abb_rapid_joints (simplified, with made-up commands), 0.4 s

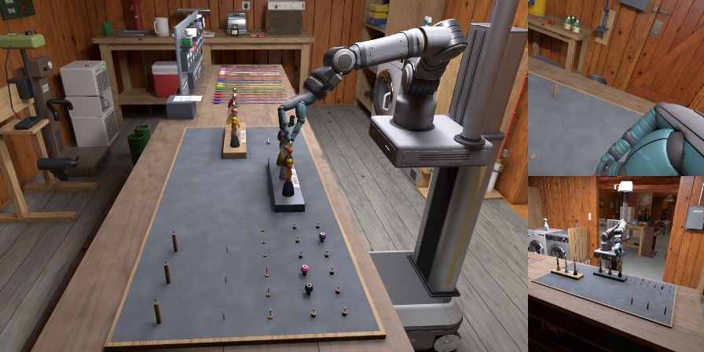R joints -84 53 -71 82 60 37 25, 532 378 194, 8 43 -90, 99 -17 0, 0, tips 13 34 104, 14 43 105, 6 37 53. Torso joints 581. Base. Camera 638 1229 535, -5 -88 -46, -100 5 0
MoveAbsJ [-84.2,53.4,-71.2,81.8,60.3,36.6,25.2], v10, fine, tool0;
g_MoveTo 0.0;
Set_thumb [13.0,34.0,103.8];
Set_index [14.0,42.6,105.3];
Set_middle [5.5,37.4,53.0];
Set_torso [580.6];
Set_base [0.0,0.0,0.0];

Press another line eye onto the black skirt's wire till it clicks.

MoveAbsJ [-84.3,53.2,-71.4,81.7,60.1,36.8,25.3], v10, fine, tool0;
Set_thumb [12.5,32.8,103.9];
Set_index [14.1,43.7,105.3];
Set_middle [5.5,37.4,52.9];
Set_base [0.0,0.1,0.0];
